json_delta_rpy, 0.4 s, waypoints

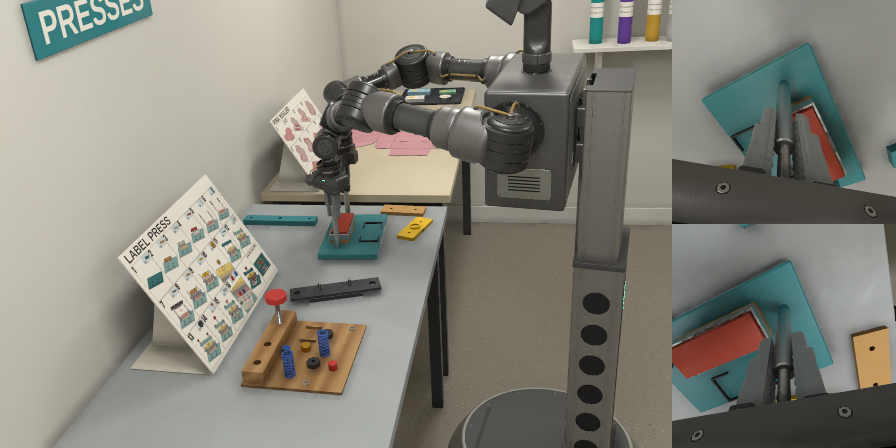R 649 -210 918, 0 0 -100, 1 -100 0, 15. L 604 -15 919, 0 0 -100, 89 -46 0, 15. Base. Camera -193 1670 1759, 39 -82 -43, -92 -38 -9

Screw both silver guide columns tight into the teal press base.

{"right": {"position": {"x": -0.6, "y": -0.3, "z": 0.8}, "rotation": {"roll": 0.0, "pitch": 0.0, "yaw": -18.4}, "grip": 0.09}, "left": {"position": {"x": 0.2, "y": -0.2, "z": -0.3}, "rotation": {"roll": 0.0, "pitch": 0.0, "yaw": -18.8}, "grip": 0.09}}
